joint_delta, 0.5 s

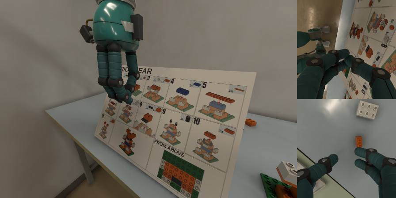R joints 68 78 -68 69 96 -77 -36, 502 -504 111, 2 2 -100, 75 67 3, 28, tips 0 -23 145, 12 22 146, -12 22 146. L joints 129 63 -116 124 -68 60 70, 360 152 217, -1 0 -100, 100 -4 -1, 0, tips 0 5 144, 12 -3 146, -12 -3 146. Torso joints 480. Base. Head 22 22. Camera 195 34 291, 86 34 -38, 37 -93 0

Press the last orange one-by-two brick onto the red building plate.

R499501500502500502501501t500500500i500500500m500500500 L500499500499500501500501t500500500i500500500m500500500 B500500532
